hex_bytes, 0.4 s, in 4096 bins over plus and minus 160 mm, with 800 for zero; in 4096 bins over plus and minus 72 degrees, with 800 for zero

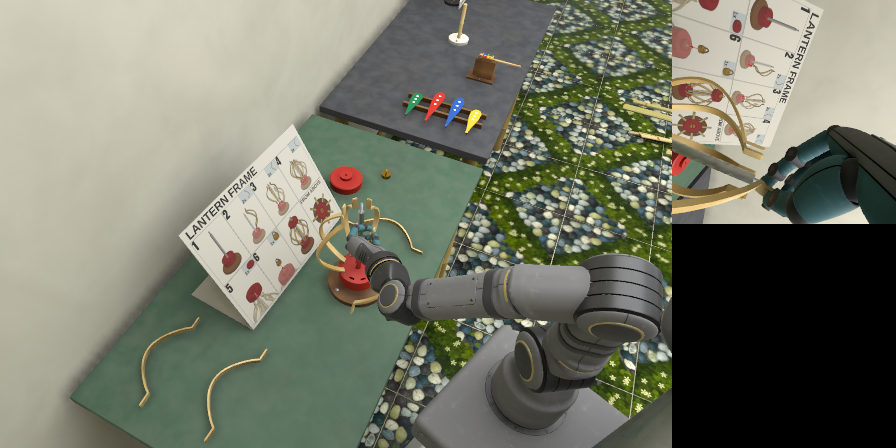R 70 769 616, 33 42 85, -90 -14 42, 0, tips 13 33 104, 23 42 105, 3 44 104. Base. Camera 1066, 0 77 64, 100 0 0

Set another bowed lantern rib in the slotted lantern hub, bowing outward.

6E48A3A017EA6957CFFF0800800800800800800800800800800800800
